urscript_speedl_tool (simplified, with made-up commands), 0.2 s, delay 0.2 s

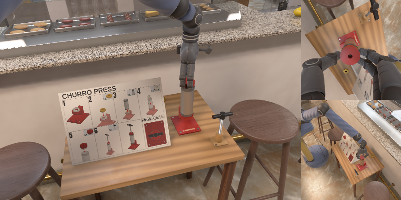R 131 508 851, -1 100 0, -24 -1 -97, 46, tips 0 -38 177, 15 31 178, -15 29 178. Base. Camera 758, -3 57 82, 100 5 0

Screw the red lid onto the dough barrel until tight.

speedl(in_tool([0.001, -0.001, 0.003, 0.01, 0.00, 2.06]), a=5)
rq_move(203)
set_thumb([0.000, 0.000, 0.000])
set_index([0.000, 0.000, 0.000])
set_middle([0.000, 0.000, 0.000])
set_base([0.000, 0.000, 0.00])
